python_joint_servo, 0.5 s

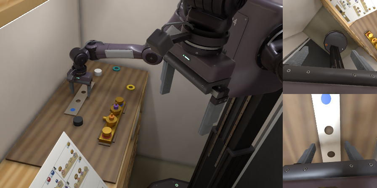R joints 16 20 26 58 -48 -77 -46, 472 -469 46, 0 0 -100, 89 -46 0, 74. L joints 166 48 -132 126 -83 48 164, 354 229 532, 0 0 -100, 19 -98 0, 110. Torso joints 936. Base. Camera 564 512 809, -31 -73 -61, -94 31 11
right.servo_j([0.283, 0.343, 0.462, 1.014, -0.841, -1.350, -0.804])
right.gripper.move(0.074)
left.servo_j([2.899, 0.830, -2.304, 2.198, -1.445, 0.842, 2.863])
left.gripper.move(0.110)
torso.move(0.936)
base.move(0.000, 0.000, 0.000)

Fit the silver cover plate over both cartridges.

right.servo_j([0.287, 0.358, 0.435, 0.980, -0.815, -1.316, -0.814])
